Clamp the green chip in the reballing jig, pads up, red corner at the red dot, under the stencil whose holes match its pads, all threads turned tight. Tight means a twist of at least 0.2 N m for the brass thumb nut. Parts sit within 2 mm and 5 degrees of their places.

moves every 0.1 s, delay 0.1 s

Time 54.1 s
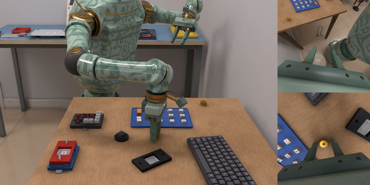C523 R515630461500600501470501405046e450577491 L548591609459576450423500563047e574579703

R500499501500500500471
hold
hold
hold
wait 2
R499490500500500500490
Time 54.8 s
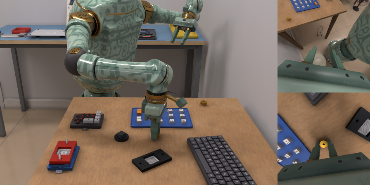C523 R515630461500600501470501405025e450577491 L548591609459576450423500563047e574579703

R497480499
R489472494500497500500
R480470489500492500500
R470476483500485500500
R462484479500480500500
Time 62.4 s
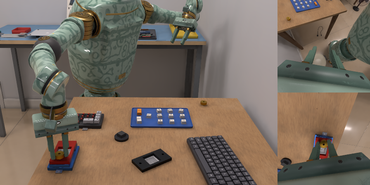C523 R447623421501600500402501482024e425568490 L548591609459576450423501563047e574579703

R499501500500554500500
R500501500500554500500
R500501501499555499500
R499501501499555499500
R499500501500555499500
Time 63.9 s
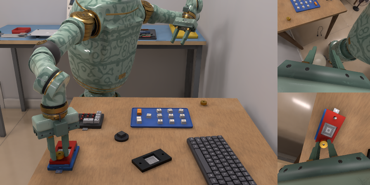C523 R447623421501600498588500548024e424571491 L548591609459576450423500563047e574579703

hold
hold
R499500502501497500511
R498500502502489501500
R498500502502476501500
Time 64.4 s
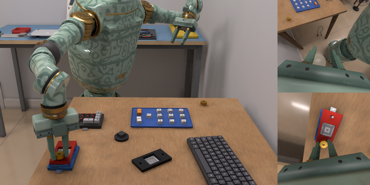C523 R447623421501600499587500549035e425571491 L548591609459576450423500563047e574579703

R499499501501462500500
R499499500501452500500
R500499501501447500500
R500500501501445500500
R499500501501445500500
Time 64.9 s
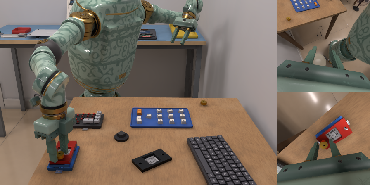C523 R447623422500600500515500599035e425570491 L548591609459576450423500563047e574579703

R499499500501445500500
R500499500500445500500
R500500501500445500500
R500500501501445500500
R500499501501445500500
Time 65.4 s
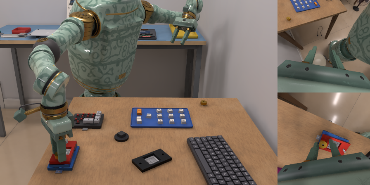C523 R447623422500600500429500571035e424568491 L548591609459576450423500563047e574579703

R500499501501445500500
R499499500501445500500
R500499500501445500500
R500500501500445500500
R499500501501445500500
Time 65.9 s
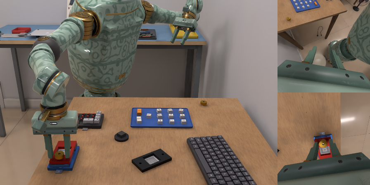C523 R447623422500600500403500475035e424567491 L548591609459576450423500563047e574579703

R499499501501445500500
R500499500501445499500
R499499500501445500500
R499499500501445500500
R500499501501445500500
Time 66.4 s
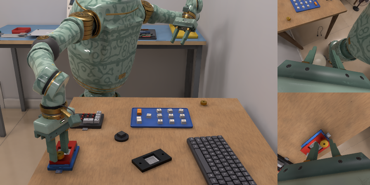C523 R447623422500600500472500404035e424567490 L548591609459576450423500563047e574579703

R500500501501445500500
R500500500501445500500
R500499500502445500500
R499499501501450500500
R499500501501459500500
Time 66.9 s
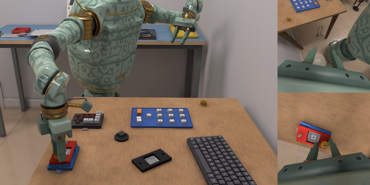C523 R447623422500600501568501426035e424566490 L548591609459576450423500563047e574579703

R499500501501480500481
R500499501500506500500
R497499502500530500500
R497499502499546500500
R497499502499554500500
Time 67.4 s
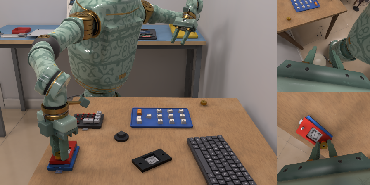C523 R448623422500600501567500426024e424566490 L548591609459576450423500563047e574579703

R497500502500556500500
R497500502500557500500
R497500502500557500500
R497500503500557500500
R498500503500557500500
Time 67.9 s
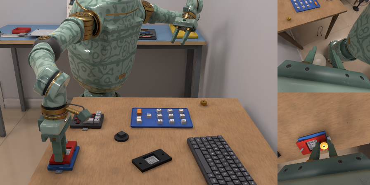C523 R448623421502600500472500404024e425567490 L549591609459576450423500563047e574579703

R498500503500557500500
R498500503500557500500
R499500502500557499500
R499500502500557499500
R500500503500556499500
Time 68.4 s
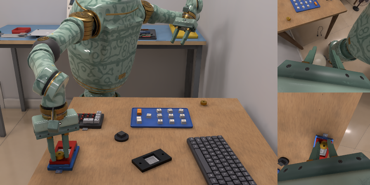C523 R447623420502600498403501476024e424568491 L548591609459576450423500563047e574579702

R500499502500556499500
R500499502500556499500
R501499501500556499500
R502499501500556499500
R502499501499556499500
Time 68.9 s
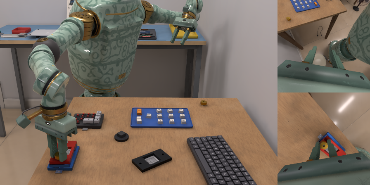C523 R447623421500600498430501571024e425569490 L548591609459576450423501563047e575579703

R502499501498556499500
R501499501498556499500
R501499500499557499500
R501499500499557500500
R501500500499555500500
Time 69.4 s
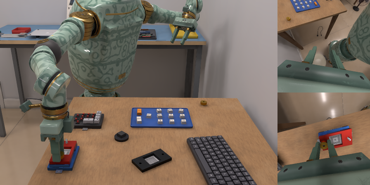C523 R446623421498600500535500593024e426570490 L548591609459576450423501563047e574579703

R501500500499554500500
R500500500499547500500
R500500500499534500500
R499500500499520500500
R499500500499509500500
